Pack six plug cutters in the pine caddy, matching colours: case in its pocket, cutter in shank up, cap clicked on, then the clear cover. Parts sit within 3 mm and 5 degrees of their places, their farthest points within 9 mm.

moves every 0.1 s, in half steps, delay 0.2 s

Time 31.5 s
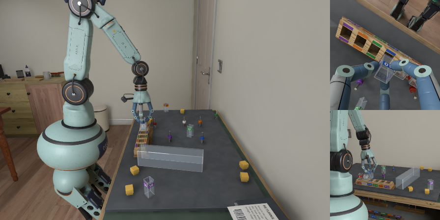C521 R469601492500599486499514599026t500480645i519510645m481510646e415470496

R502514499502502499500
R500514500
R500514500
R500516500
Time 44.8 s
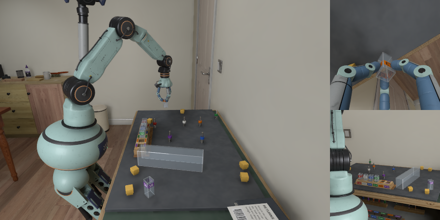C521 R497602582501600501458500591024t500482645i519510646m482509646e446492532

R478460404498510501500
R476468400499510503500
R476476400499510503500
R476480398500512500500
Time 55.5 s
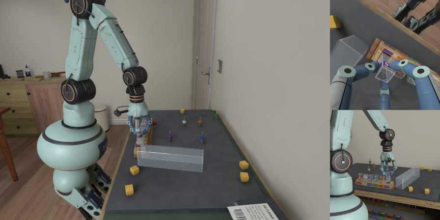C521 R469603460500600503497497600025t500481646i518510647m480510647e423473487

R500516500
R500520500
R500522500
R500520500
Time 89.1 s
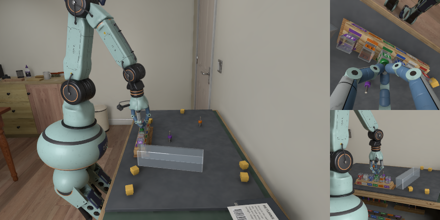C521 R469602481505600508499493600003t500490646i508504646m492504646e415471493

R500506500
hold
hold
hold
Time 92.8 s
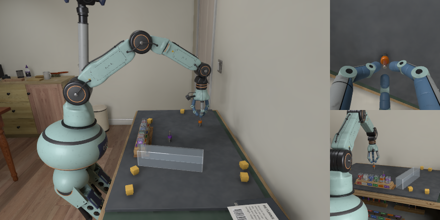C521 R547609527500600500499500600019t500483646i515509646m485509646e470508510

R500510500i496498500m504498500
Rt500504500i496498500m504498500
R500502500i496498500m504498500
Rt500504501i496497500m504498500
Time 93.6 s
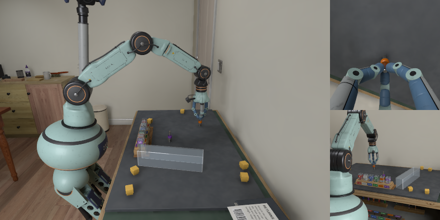C521 R547611527500600500499500600006t500490648i509505648m490505648e471510510

R446430459t500510494i487493491
R430440447i488493492m512493492
R420454443
R416468438i488494493
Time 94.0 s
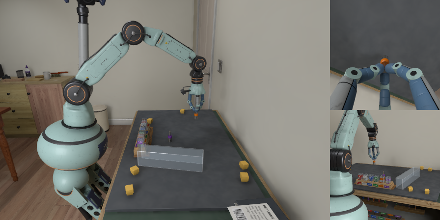C521 R538597521501600500499500600003t500490646i508504646m492504646e463498507

R413474435
R413480435
R413484435
R411488436
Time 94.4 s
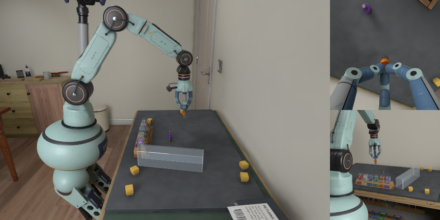C521 R520591507501600501499499600003t500490646i508505646m492504646e447484500

R411490436
R412492433
R412496433
R412498433i489492493m513495492
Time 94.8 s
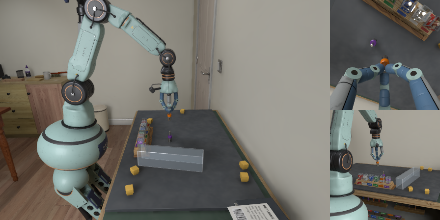C521 R500588493501600501499499600003t500490646i507505646m491504646e430475495

R411498436
R414500437
R416506438
R442518454
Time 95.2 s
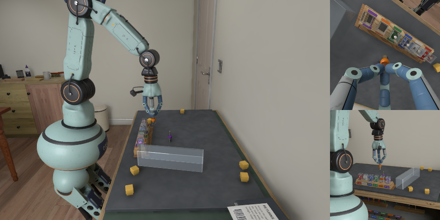C521 R481588479501600501499499600003t500490646i508504646m492504646e416471494

R466526472
R484518487
hold
R500500500498500501500
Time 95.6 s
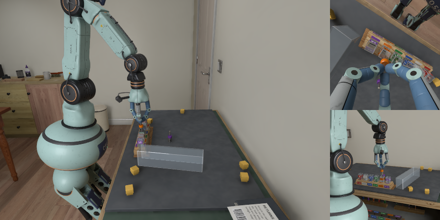C521 R469591471501600501499499600003t500490646i508504646m492504646e410469495

hold
hold
R503504501498500501500
R503508501
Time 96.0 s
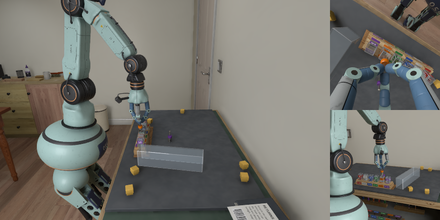C521 R469592471500600500499500600003t500490646i508504646m492504646e410469495

R503512501498500501500
R500516500
R500520500
R500524500
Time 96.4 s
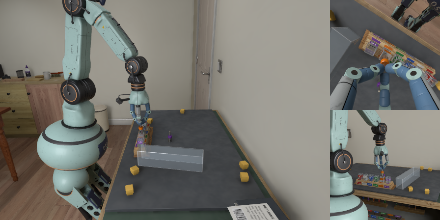C521 R469594471500600499499501600003t500490646i508504646m492504646e411470494

R500526500
R500528500
R498528501
R500524500
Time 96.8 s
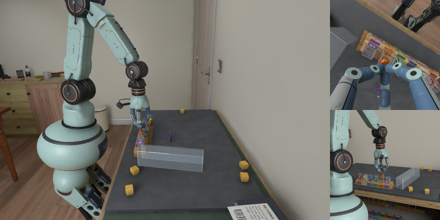C521 R469599471500600499499501600003t500490646i508504646m492504646e416471493

R500522500
R500518500i490492493m512494493
hold
R500502500
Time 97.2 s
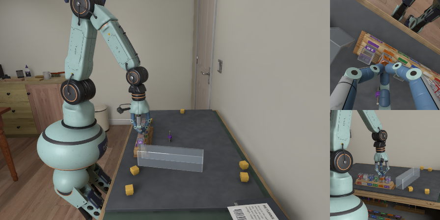C521 R469605471500600499499501600003t500490646i508504646m492504646e420472491

hold
hold
R500498500t500505497i495496497m506497497
Rt500500499i499500500m501500500
R500498500t500498500i502501500m498501500
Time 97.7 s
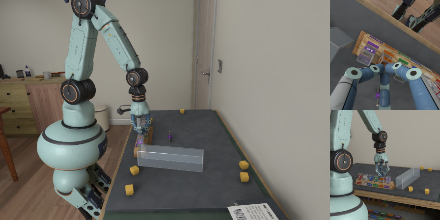C521 R469605471500600499499501600003t500490646i508504646m492504646e422472491

R500496500t500498500
R503486501
R510476505i502501500m499501500
R538478515t500499500m498502500
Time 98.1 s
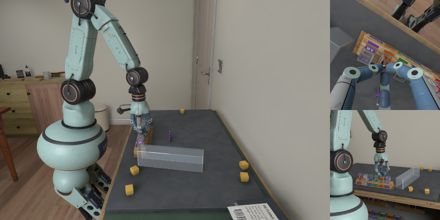C521 R469604471500600499499501600007t500488646i510505646m490505646e421472491

R566488526t500496501i505503501m496503501
R586498533502500499500t500496501m496503501
R593504535
R595510536t500498500
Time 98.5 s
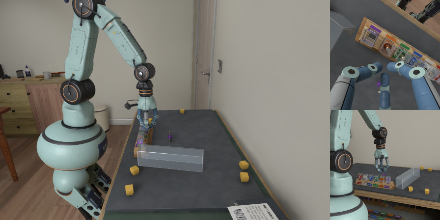C521 R479601475500600499499501600014t500485646i513507646m487507646e422473492

R591516536
R566522526
R541526517
R520518507
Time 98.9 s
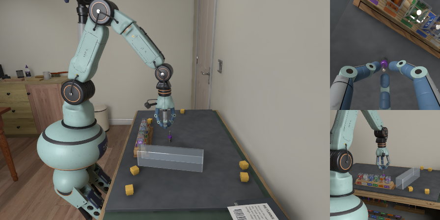C521 R499603482499600499499501600019t500483646i515508647m485509647e437478492

hold
hold
R499500498502500499500
hold
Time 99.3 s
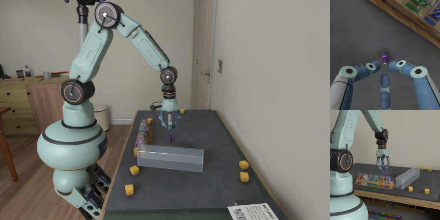C521 R503606484500600499499501600019t500483646i515508647m485509647e442482492

R500500500
R499502503
R498510501
R498520501
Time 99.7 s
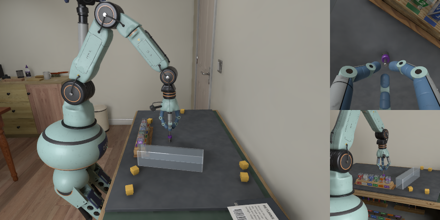C521 R503607484500600500499500600019t500483646i515508647m485509647e442482492

R500522500
R500520500t500504500i495498500m505497500
R500516500
R500510500t500504501i495497500m505497500
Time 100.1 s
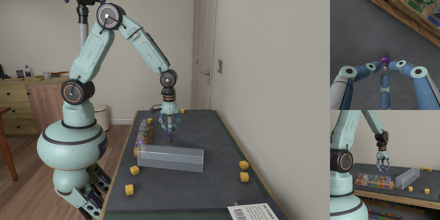C521 R503610484500600500499500600019t500483646i515508647m485508647e444483491

R500504500t500504500i495497499m505497499
Rt500505500i495497500m505497500
Rt500506500i495497500m505497500
R500496500t500502499i497498498m504498498
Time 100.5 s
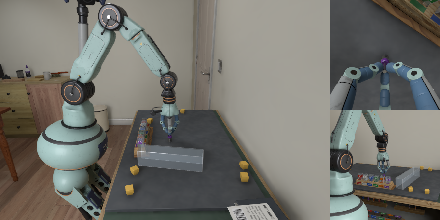C521 R503612484500600500499500600006t500488647i509505647m491505647e446484491

R497478499t500506496i491495493m509495493
R494454496t500510494i486492490m514492490
R480432486t500511494
R462420474
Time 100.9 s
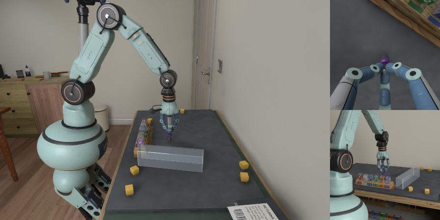C521 R502609484500600500499500600004t500489647i508504646m492504647e444483491

R444430460
R432448451
R423464444
R418478442
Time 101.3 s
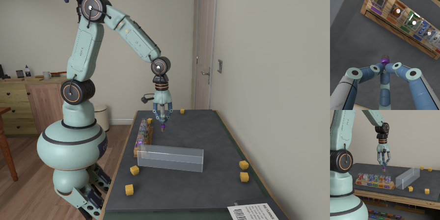C521 R493594477501600500499500600003t500490646i508504646m493504646e430475491

R418488442
R425496445
R446508459
R467518476
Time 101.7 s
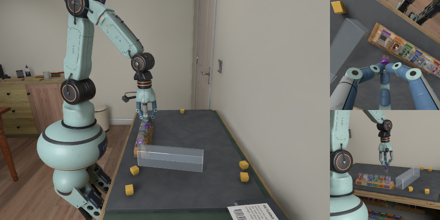C521 R475589465501600501499499600003t500490646i508504646m493504646e416471492

R486514491
R497504497
R500500500498500501500
hold
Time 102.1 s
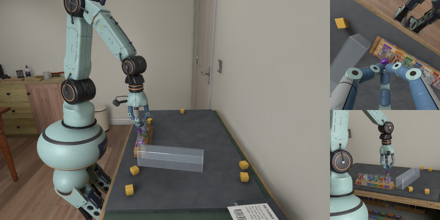C521 R469592460500600501499499600003t500490646i508504646m493504646e413470493

hold
R502504499496500501500
R503508501
R501512502496500500500
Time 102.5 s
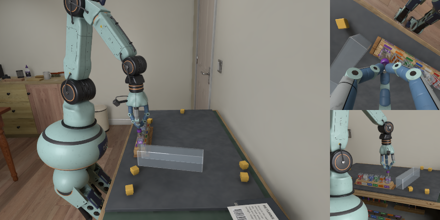C521 R469592460500600500499500600003t500490646i508504646m493504646e413470493

R500516500497500499500
R498522501
R500526500
R500526500
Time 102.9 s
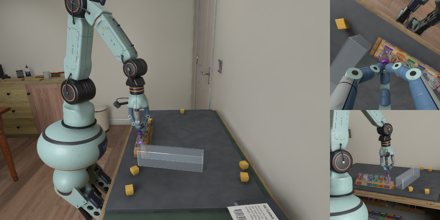C521 R469595460500600497499503600003t500490646i508504646m493504646e415471492

R500526500
R500526500
R500524500
R500520500
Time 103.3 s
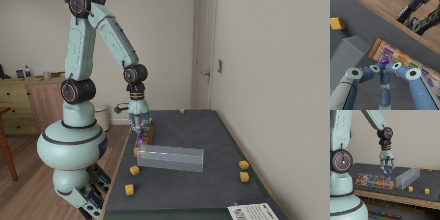C521 R469601460500600497499503600003t500490646i508504646m493504646e419472490

R500516500
R500510500
hold
hold
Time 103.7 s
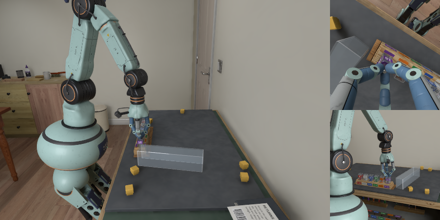C521 R469605460500600497499503600003t500490646i508504646m493504646e423473488

R500498500t500507496i489495494m510494494
Rt500502499i496498498m504498498
R500498500t500499500i501500500m499501500
R500496500t500497500i503502500m497502500
R500482504t500497500i503502500
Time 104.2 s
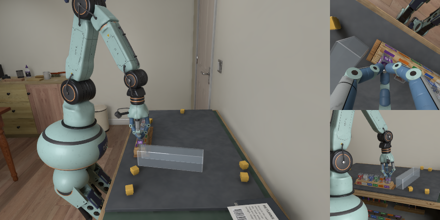C521 R469605460500600497499503600004t500489647i508505647m492505647e423473488

R501470513
R499472543i502501500m498501500
R498482574t500495500i505503500m494503500
R497490593503500501500t500486500i513508500m486508500
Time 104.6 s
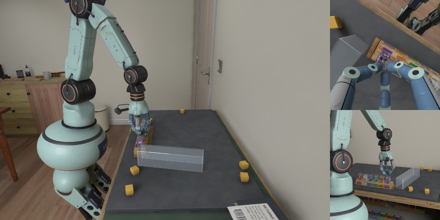C521 R469601463500600497499503600011t500486647i511507647m489506647e420472490

R498496600i512507500
R498500601t500491500
R498502606504500499500
R498504606
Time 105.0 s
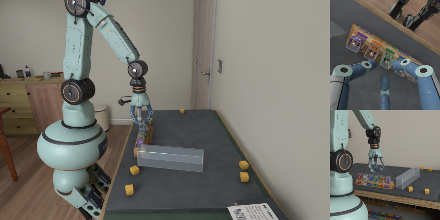C521 R469599483500600497499503600037t500473647i522513646m478513647e414470495

R497506604504500500500
R496508602
R496510600504500500500
R497514581
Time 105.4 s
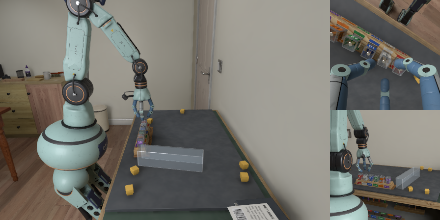C521 R468600508500600498499502600041t500471647i525514647m475514647e414470497

R500516556
R500512528
hold
hold
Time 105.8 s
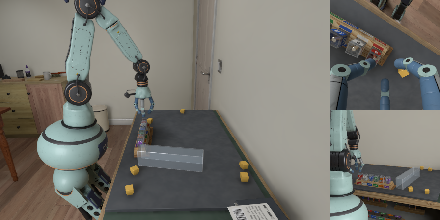C521 R468602520500600499499501600041t500471647i525514647m475514647e418471499

R500500500
hold
R502508499
R503516497
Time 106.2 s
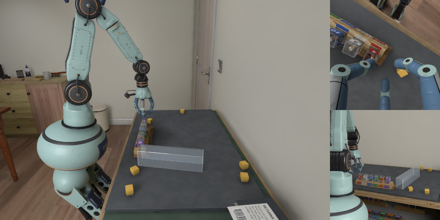C521 R468603521500600500499501600041t500471647i525514647m475514647e418471500

R503516497
R502512499
R500508500
R499504498
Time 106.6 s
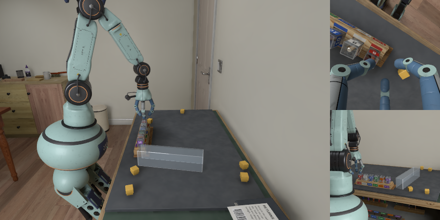C521 R468605520500600500499500600041t500471647i525514647m475514647e421472501

R500502494
R502502493
R502502493t500498501
R502502493t500497501
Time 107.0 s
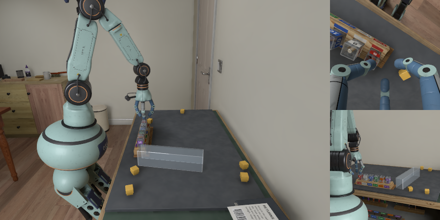C521 R469606519500600499499501600040t500473646i525514647m475514647e421472501

hold
R499500498t500498501
R500494500
R502486499
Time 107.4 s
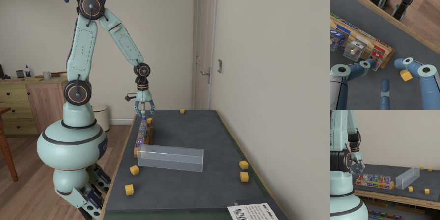C521 R469606518500600499499501600041t500472646i525514647m475514647e421472500

R504478500t500501500
R505476502
R505484502t500501499
hold
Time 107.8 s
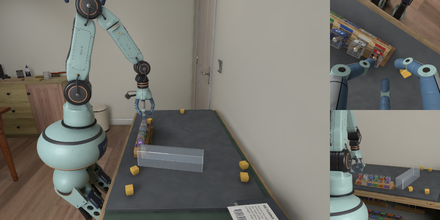C521 R469602519500600500499500600042t500471647i525514647m475514647e418471499

R501500502
hold
R503500503
R517494517500502500500
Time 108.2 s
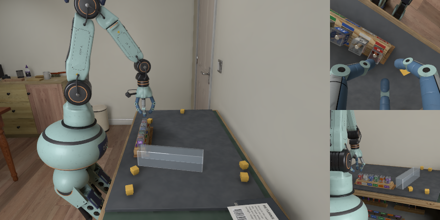C521 R470601519500600500499500600041t500472646i525514647m475514647e418471499

R534488538
R553492561501504502500
R570498576503508501500
R577502582502510499500
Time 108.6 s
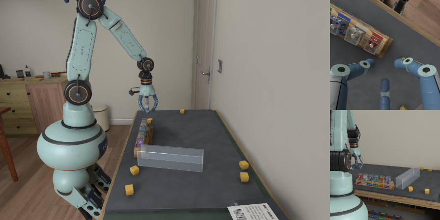C521 R475599525500600499500501600041t500472646i525514647m475514647e420472501

R575502583501510497500
R574502581502512499500
R574504581502512499500
R575508583500512500500
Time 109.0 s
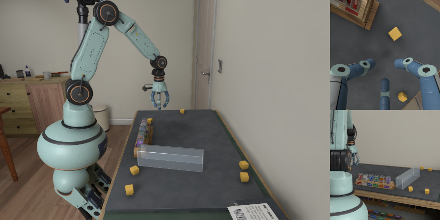C521 R491600542500600500507500600041t500472646i525514647m475514647e433478509

R575510583500512500500
R575514583501512497500
R574518581501512497500
R573528579502510499500
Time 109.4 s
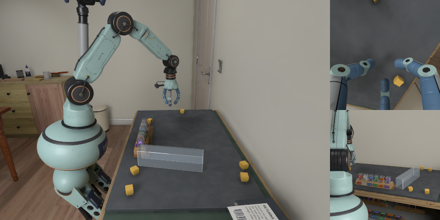C521 R508601560499600499517501599041t500472646i525514647m475514647e447488520

R569536574502508499500
R551544553
R527542530501504497500
R511526513
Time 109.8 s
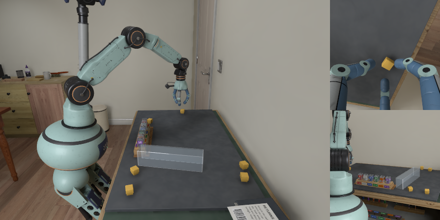C521 R523608577499600499524501597041t500472646i525514647m475514647e459504531

R503508503
hold
hold
R501510497
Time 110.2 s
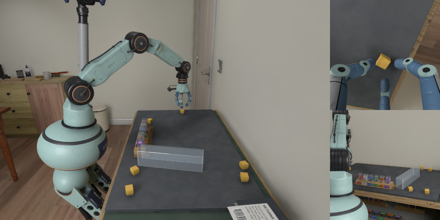C521 R525613579500600500525500597041t500472646i525514647m475514647e462510535

R502522495502502499500
R503530497
R502532499t500505500i495497500m505497500
R500524500i497498500m503498500
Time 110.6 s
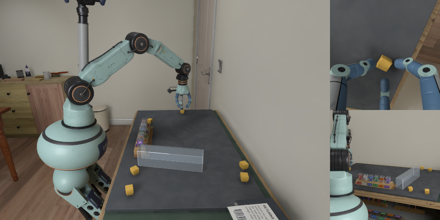C521 R526616579500600500526500597041t500472646i525514647m475514647e463511535

R498512501t500507498i491495497m510495497
Rt500504500i496498500m504498500
R500502500t500503501i499500501m501500501
Rt500503499i494497498m506497498
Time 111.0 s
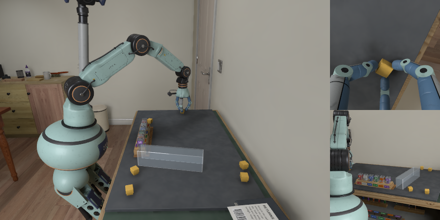C521 R526620579500600501526499597029t500478645i520511646m481511646e464513535

Rt500512494i481490490m519489490
Rt500520488i471484480m529484480
R499496498t500521488i471484479m529484479
R496474495t500520489i472485480m529485480
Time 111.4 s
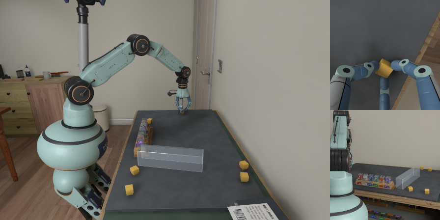C521 R526620579500600501526499597025t500480645i518510646m482510646e464513535

R489448489500498500500i472485481
R473434468500494500500
R453434445498494501500
R440442429498492501500
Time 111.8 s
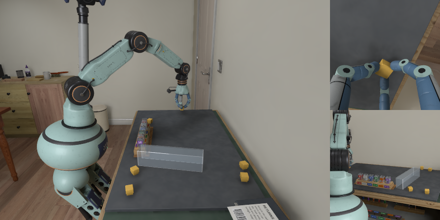C521 R524613577500600501525499597024t500481644i518509645m482509645e462509534

R433458421500490500500
R429470416501490502500
R428476414499490503500
R428482414498488501500
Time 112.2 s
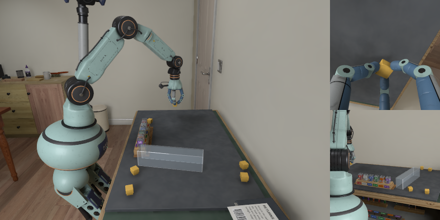C521 R511602561501600501518499598024t500481644i518509645m482509645e451492523

R429486416498488501500
R428490414498488501500t500519490i471486481m529487481
R428494414498488501500
R428496414499490503500
